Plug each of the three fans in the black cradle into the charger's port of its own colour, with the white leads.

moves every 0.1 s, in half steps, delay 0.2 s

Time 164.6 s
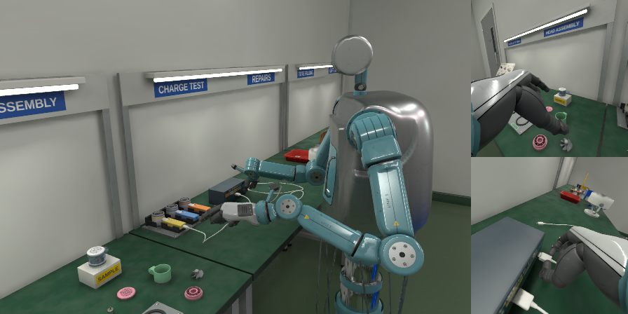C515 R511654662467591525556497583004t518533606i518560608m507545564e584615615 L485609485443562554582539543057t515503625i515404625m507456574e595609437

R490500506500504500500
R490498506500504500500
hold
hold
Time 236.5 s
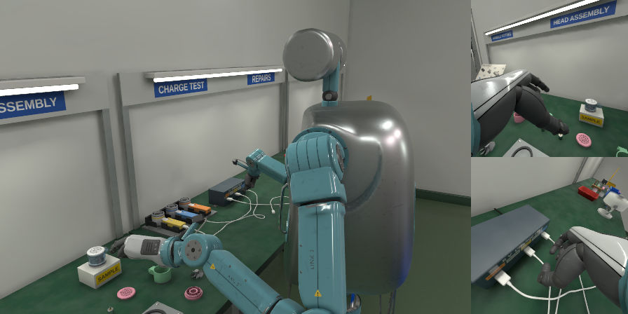C515 R510647641465594500529511595013t517527607i517567608m506543574e571611566 L436609441454562564588539526057t515503625i515404625m507456574e535609374

R522498487502462500500
R522500487502462500500
R522500487502460500500
R524500487502460500500
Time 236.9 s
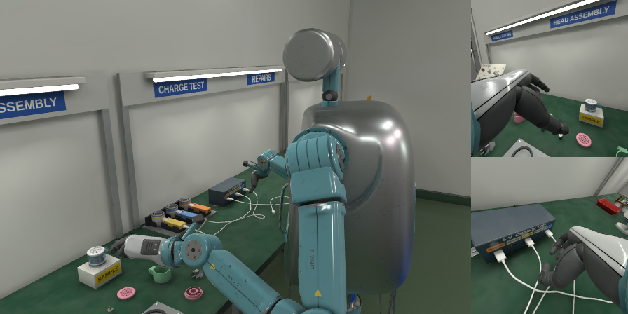C515 R515647637466594492501509600013t517527607i517566608m506543574e583611566 L436609441454562564588539526057t515503625i515404625m507456574e535609374

R522500487502462500500
R522500487501462502500t500502499i500497499
R522500485501460502500t500500499i500499500
R522500485502460500500t500501500
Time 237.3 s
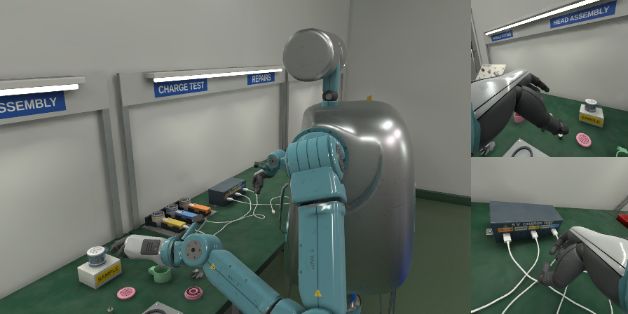C515 R519646634469594484473507596012t517528607i517566608m506543574e594608568 L436609441454562564588539526057t515503625i515404625m507456574e535609374

R522500487502462500500t500499500
R522500487502462500500t500501500
R520500484502460500500
R520500484502460500500
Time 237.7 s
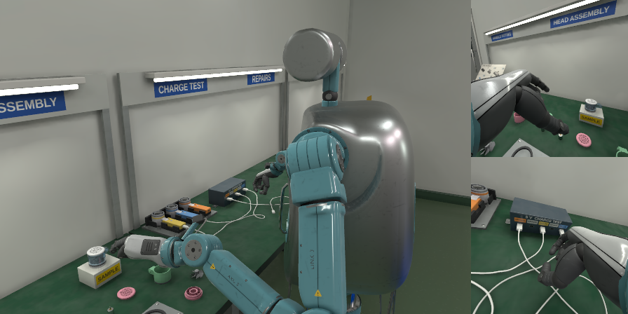C515 R524646631474594477446505584011t517528606i517565608m506543574e602603571 L436609441454562564588539526057t515503625i515404625m507456574e535609374

R522500487502460500500
R522502487502460500500
R520504486500460502500
R520508486500460502500
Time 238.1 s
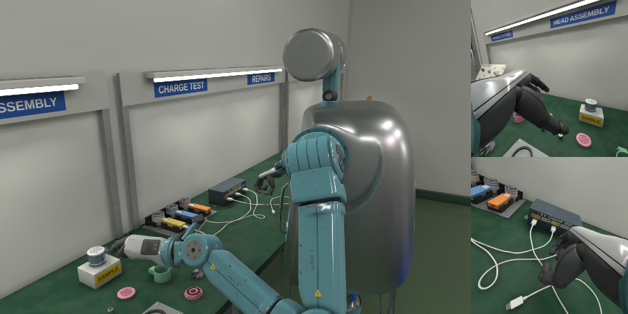C515 R529646628481594472424504565010t517529606i517565608m506543574e606598574 L436609441454562564588539526057t515503625i515404625m507456574e535609374

R520508486501462502500
R518510486501462502500
R518510486500460502500
R520510486500460502500
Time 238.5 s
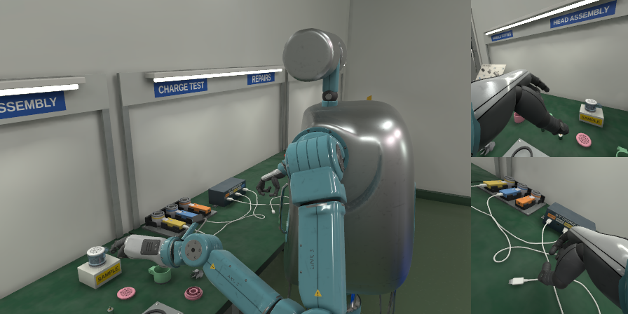C515 R533648624488594468409502541010t517529606i517565608m506543574e606596577 L436609441454562564588539526057t515503625i515404625m507456574e535609374

R520512486500460500500
R518510486500462500500
R517508488500466502500
R512508491500474502500
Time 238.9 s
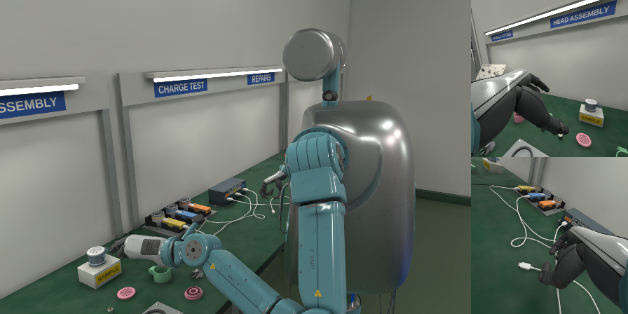C515 R538650621496594466401501513010t517529606i517565608m506543574e603594580 L436609441454562564588539526057t515503625i515404625m507456574e535609374

R510506494500482500500
R505502497500490500500
hold
R500500500
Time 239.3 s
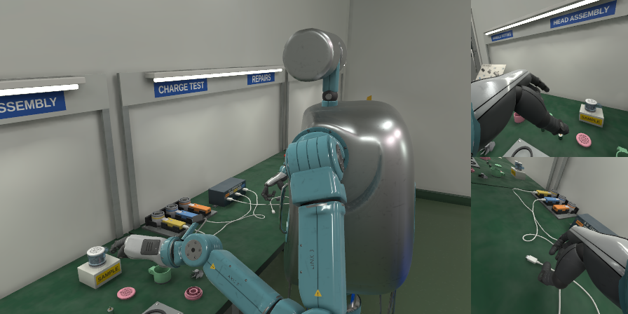C515 R540651620500594465400500499010t517529606i517565608m506543574e601594582 L436609441454562564588539526057t515503625i515404625m507456574e535609374

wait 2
R497506495
R496514489
R494524482502500500500
R491530477
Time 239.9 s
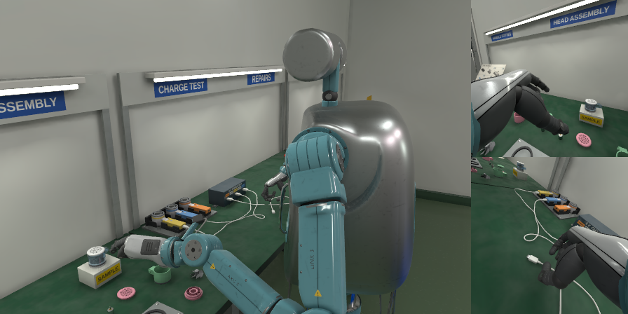C515 R539653619501594465400500499010t517529606i517565608m506543574e601594581 L436609441454562564588539526057t515503625i515404625m507456574e535609374

R491532477
R494530482
R496526489
R499522496
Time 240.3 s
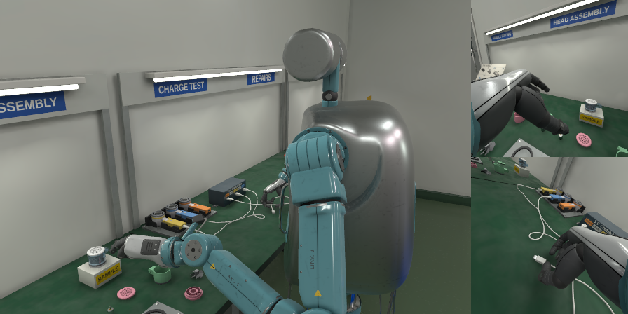C515 R538659614501594466400500499010t517529606i517565608m506543574e601597578 L436609441454562564588539526057t515503625i515404625m507456574e535609374

R500514500
R500510500
hold
Rt500500501
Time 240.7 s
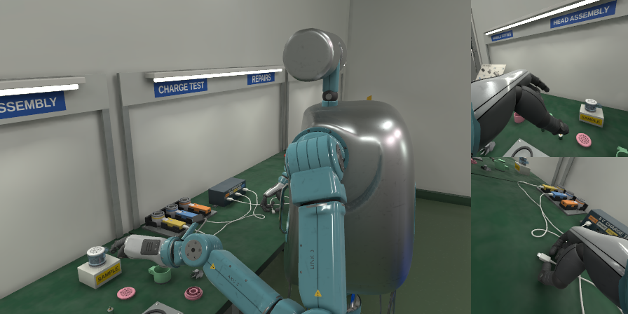C515 R538662614500594466400500499010t518529606i518565607m506543574e600598578 L436609441454562564588539526057t515503625i515404625m507456574e535609374

Rt500504501i500496501
hold
Ri501495500
Rt500503500i501495500
Rt499502500i500495500
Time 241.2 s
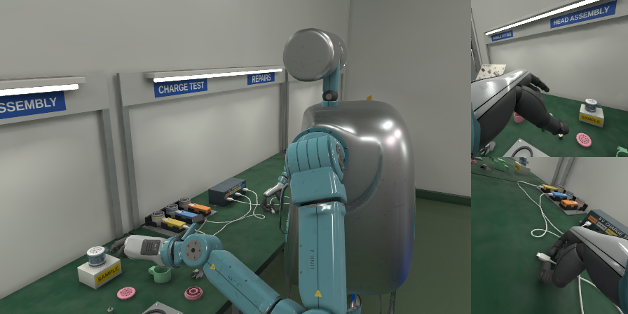C515 R537662614500594466400500499006t518532606i518562608m506543574e600598578 L436609441454562564588539526057t515503625i515404625m507456574e535609374

Rt499502500i500495500
Rt499499500i499500500
Rt500501499i501498499
Rt500505497i501495497m500500497
Rt500507497i501493497
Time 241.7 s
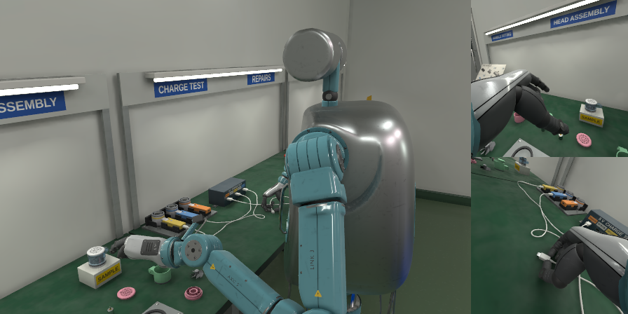C515 R537662614500594466400500499003t518533606i518558607m506543574e600598578 L436609441454562564588539526057t515503625i515404625m507456574e535609374

Rm500500497
Rt500507498i501492497m500500497
Rt500507497m500500497
Rm500500497
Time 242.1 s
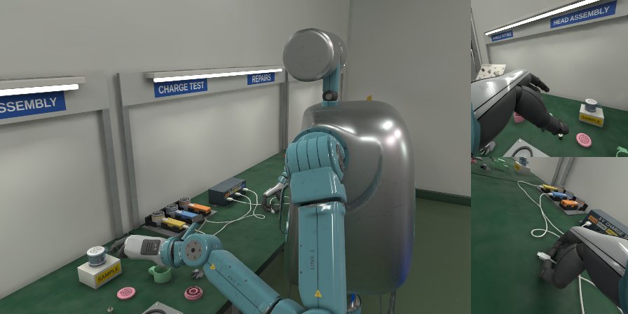C515 R537662614500594466400499499002t518534605i518558607m506543570e600599578 L436609441454562564588539526057t515503625i515404625m507456574e535609374

hold
Rm500500497
R502502499
R500498500m500500497
R496486499
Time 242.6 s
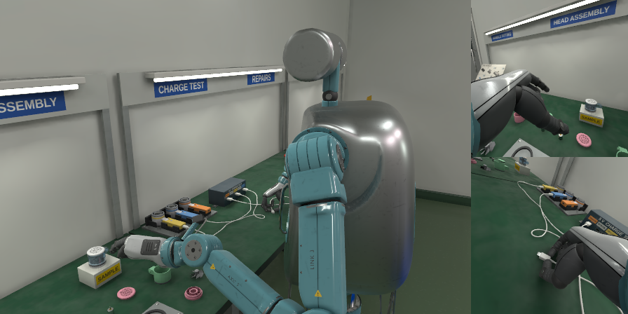C515 R537662614500594466400499499002t518534606i518558607m507544566e600599578 L436609441454562564588539526057t515503625i515404625m507456574e535609374

R490474498t500506497i501493496m500501498
R484468496500506500500t500503499i501496498
R477470494500514500500t500502499m500501499
R471474491500524500500m500501500
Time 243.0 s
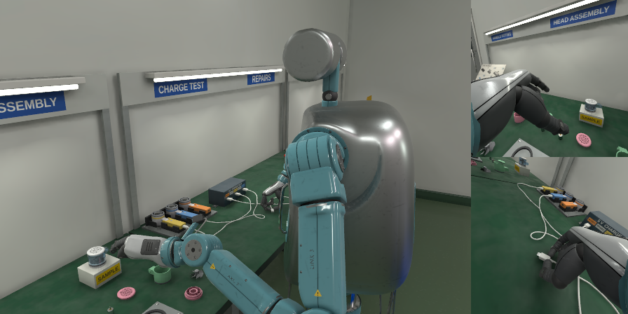C515 R536658613500594466400500499002t518534606i518558608m507544563e601598578 L436609441454562564588539526057t515503625i515404625m507456574e535609374

R467478490500532500500
R467480490500538502500m500500501
R465482490500540502500t500503498
R466484488500540502500t500504498i501495497
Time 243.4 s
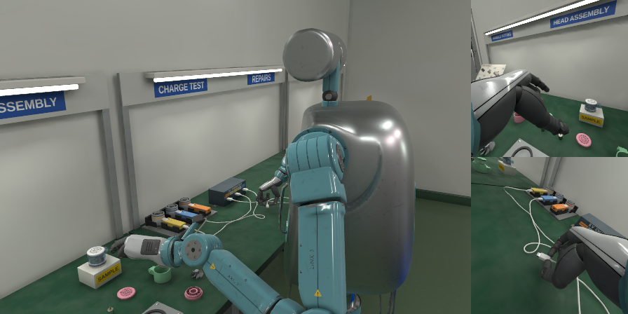C515 R530653612494594467402500518002t518534606i519558608m507545563e605599574 L436609441454562564588539526057t515503625i515404625m507456574e535609374

R466488488501538502500t500505498i501494497m500500499
R465492490501540502500t500506497i501493496
R463496489500540500500i501492496
R464498487500540500500t501507497
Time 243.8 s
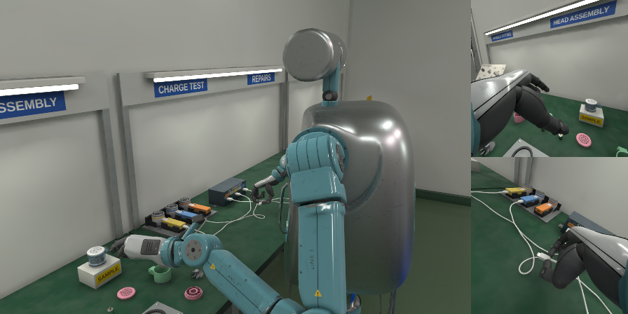C515 R522650610484594471411499545002t518534606i519558608m507545563e607603568 L436609441454562564588539526057t515503625i515404625m507456574e535609374

R464500487500540500500
R465498490500540502500i502492495
R465500490501540502500t500506497i501493496
R466500488502540500500t500505498i501494497
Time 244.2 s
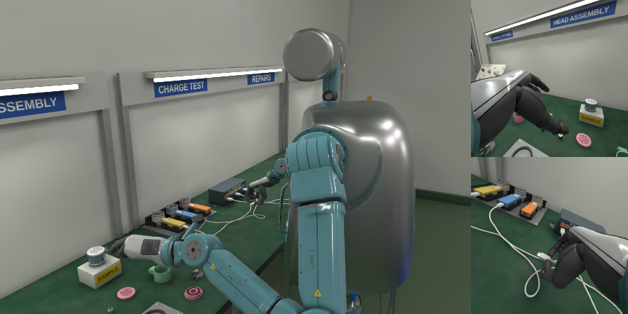C515 R514650608476594476428499569002t518534606i518557608m507545563e602609561 L436609441454562564588539526057t515503625i515404625m507456574e535609374

R466500488500540500500t500502499i501497498
R468500488500538500500
R467500490502538499500m500500501
R468500488502540499500e451516466
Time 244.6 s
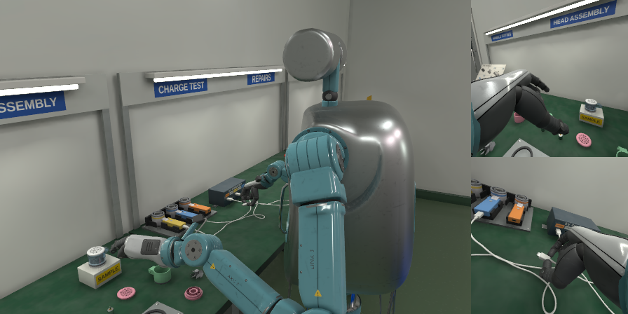C515 R507650605470594484451499587002t518534606i519558608m507545563e592617550 L436609441454562564588539526057t515503625i515404625m507456574e535609374

R468500488500540500500i500496498e461508485
R469500491502540500500e466504496
R469502491502540500500t500503498i500495497e463502501
R468502488500540500500t500504498i501494497m500500499e457500506
